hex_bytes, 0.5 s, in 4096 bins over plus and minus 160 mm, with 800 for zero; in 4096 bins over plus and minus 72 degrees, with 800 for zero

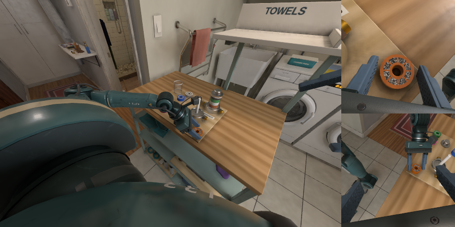R 267 133 148, -72 62 31, 11 -34 94, 110. L 122 407 328, 68 73 -7, -11 0 -99, 59. Base. Camera 438, 0 68 74, 100 0 0

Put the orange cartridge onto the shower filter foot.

800800800800800800000800800800800800800929800800800
